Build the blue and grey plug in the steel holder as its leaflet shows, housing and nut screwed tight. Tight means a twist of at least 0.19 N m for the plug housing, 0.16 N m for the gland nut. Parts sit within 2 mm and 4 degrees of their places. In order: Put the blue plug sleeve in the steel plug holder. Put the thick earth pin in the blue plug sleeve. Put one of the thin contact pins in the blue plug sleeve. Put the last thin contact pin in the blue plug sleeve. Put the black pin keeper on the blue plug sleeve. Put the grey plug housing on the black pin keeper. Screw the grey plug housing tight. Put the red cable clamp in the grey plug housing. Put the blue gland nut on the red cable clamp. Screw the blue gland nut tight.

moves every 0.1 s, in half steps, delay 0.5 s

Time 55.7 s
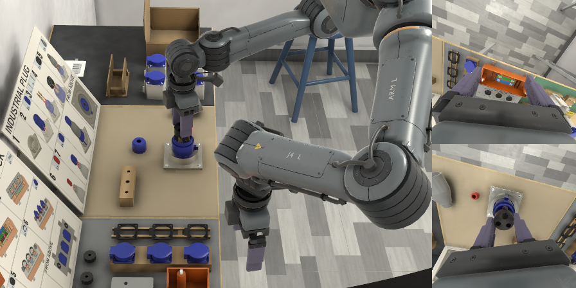C541 R488790597500600500542500409041e572722630 L524764480500600500522500402094e564665425

R500502500
hold
hold
R500502500500500500511
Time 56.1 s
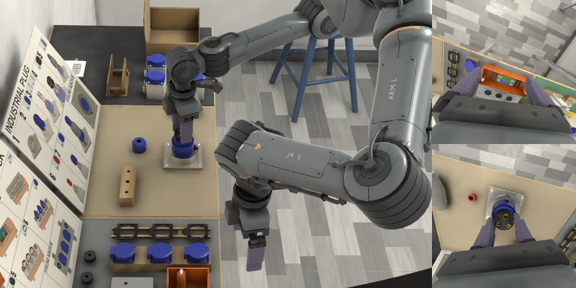C541 R488795597500600500542500409041e571722629 L524764480500600500522500402094e564665425

hold
hold
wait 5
R500484500
R499466503500496500526
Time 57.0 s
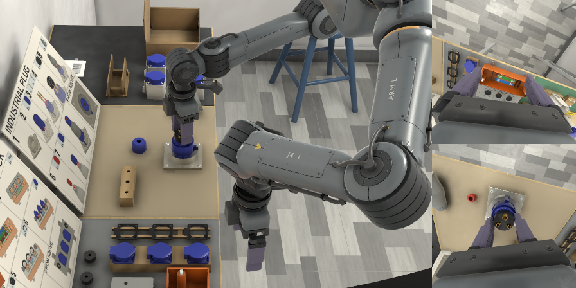C541 R488796597500600500542500409052e571722629 L524764480500600500522500402094e564665425

R501458511499480498500
R501462521497462499500
R502478528497446499500
R504494531496438497500
R503502534495436498500
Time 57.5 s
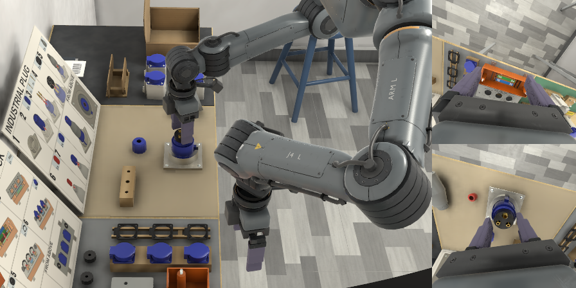C541 R488794597500600500542500409052e571722630 L525764480500600500522500402094e564665425

R503502534495434498500
R504502536496434497500
R503504534496436497500
R503504534496436500500
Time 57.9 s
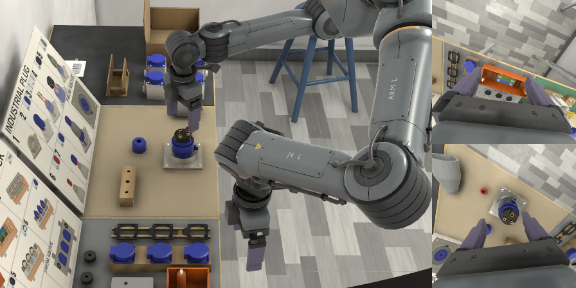C541 R489787602501600499570498428078e574722628 L525764480500600500522500402094e564665425

R503502534496434500500
R504502536496434497500
R502502537496436497500
R501502535495436498500e487502491
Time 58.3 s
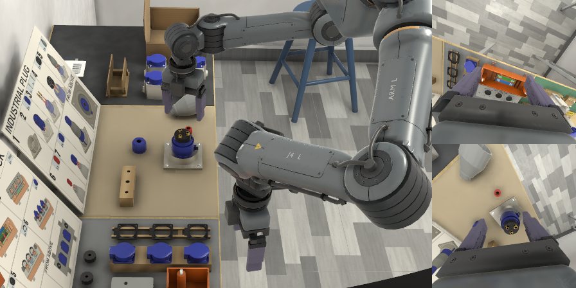C541 R489787610504600496595495471078e575722621 L524764480500600500522500402094e564665425

R504504536496436497500e488502497
R504502536497434499500e481502498
R502502537496434500500
R503502534495436498500
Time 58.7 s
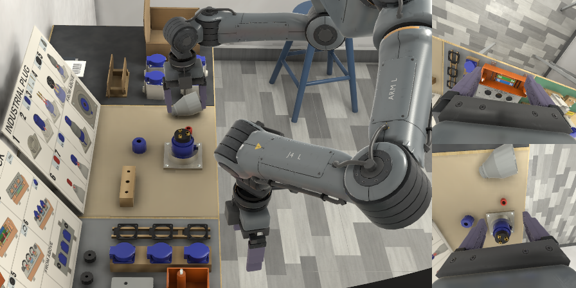C541 R490788617507600495599494515078e573722617 L525764480500600500522500402094e564665425

R503502534496436497500
R502502537497434499500
R503504539496436497500
R504502536495436498500
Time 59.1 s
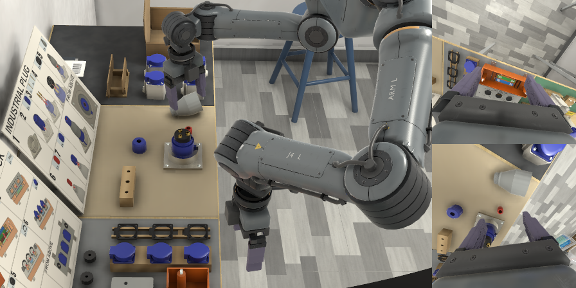C541 R491789626511599497575494566078e569722615 L524764480500600500522500402094e564665425

R501502535495436498500
R503502534497438499500e494502520
R501504530497444499500e500502524
R501512521497462499500
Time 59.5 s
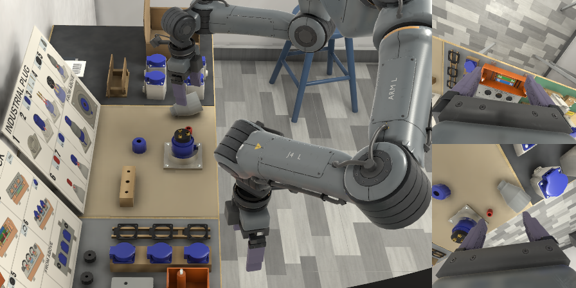C541 R491789633513599499540496592078e564723615 L524764480500600500522500402094e564665425

R499518512497478499500
R501512506
R501504502500498500500
hold
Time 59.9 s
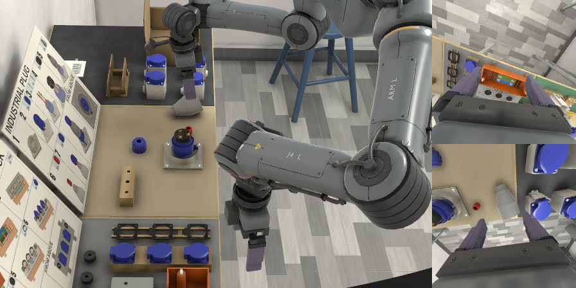C541 R492790642513599503487499599078e561723618 L524764480500600500522500402094e565665425

hold
R502500499500500500500
hold
R500500500
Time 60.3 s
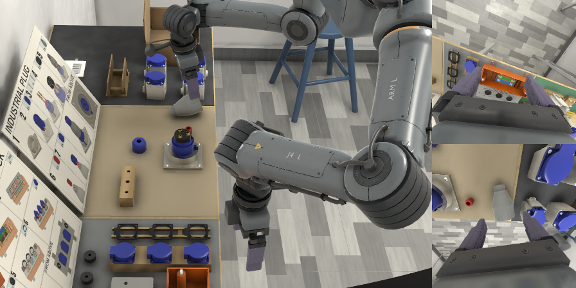C541 R492792644514599504472500596078e561724624 L524764480500600500522500402094e564665425

hold
hold
hold
R500512500
R500526500
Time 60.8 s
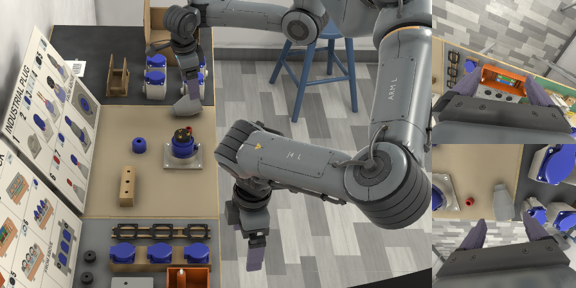C541 R492792644513599504472500596078e561724624 L524764480500600500522500402094e564665425

R504538503
R504546503
R504550500
R504548500
R503540501
R501528502
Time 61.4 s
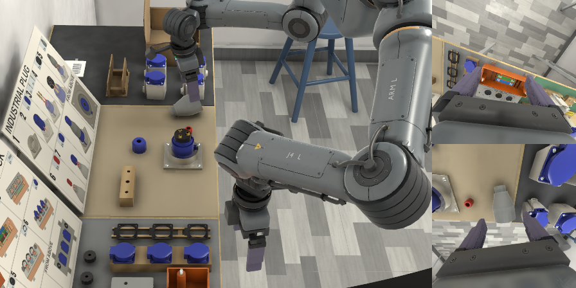C541 R492795644514599504472500596078e562723629 L524764480500600500522500402094e564665425

R500514500
R502504499500502500500
R500500500
R500500500500500500460
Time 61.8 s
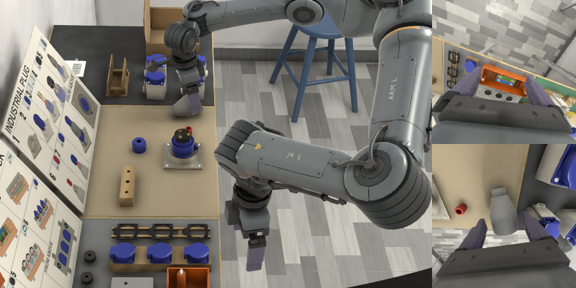C541 R493805644514599504472500596078e562721644 L524764480500600500522500402094e564665425

R498500501500500500460
R500500500500500500460
hold
R500500500500500500460
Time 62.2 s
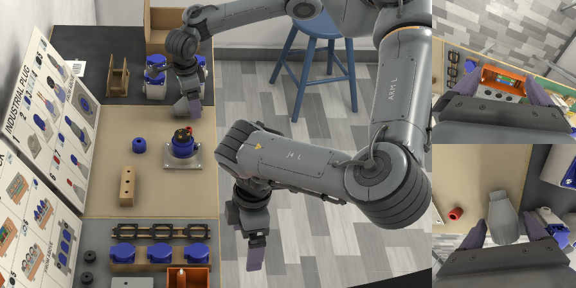C541 R494810644514599504472500596078e562720647 L524764480500600500522500402094e564665425

R500500500500500500460
R500500500500500500490
R500500500500500500490
R500500500500500500490
hold
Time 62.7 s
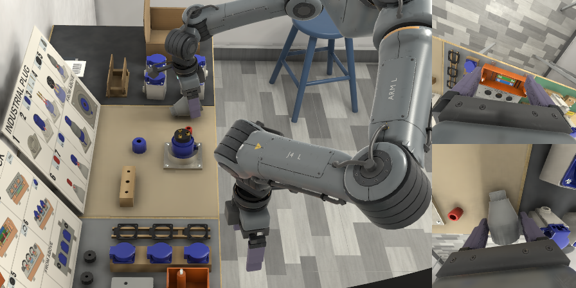C541 R493810644514599504473500596061e562720647 L524764480500600500522500402094e564665425

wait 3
R500486500
R500466500
R499440498e509514436
R498422496499500503500
R497430484496500515500
R492448473495502531500
R490470469495504540500
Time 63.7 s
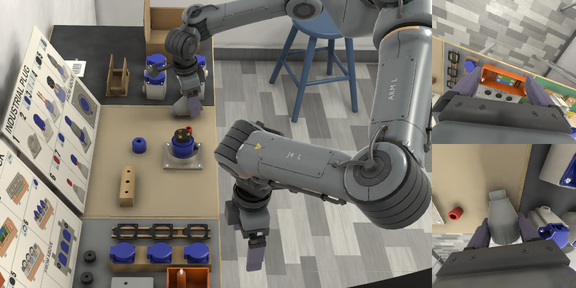C541 R493809644514599504473500596057e562721647 L524764480500600500522500402094e564665425

R488488461490502545500
R488496452487500546500e573424653
R491494449488502548500e553426621
R491492453488502548500e547444566
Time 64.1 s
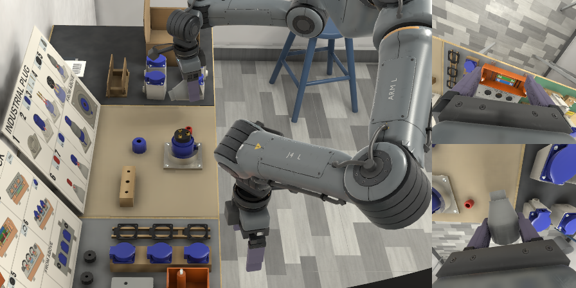C541 R493794643508600502473500596057e565723631 L524764479500600500522500402094e564665425

R490492452487502553500e537462536
R487490449488504559500e517474527
R487486451490504562500e514492502
R489484450489504565500e518510469
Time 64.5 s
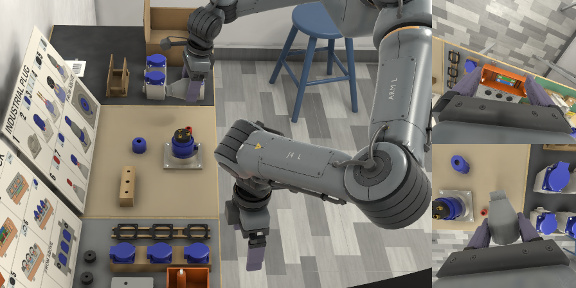C541 R490790635477597497475497597057e583712657 L525764480500600500522500402094e564665425

R492484446488504563500e508522456
R494482445488504563500e499530443
R492484446488504563500e494540423
R496490446488504563500
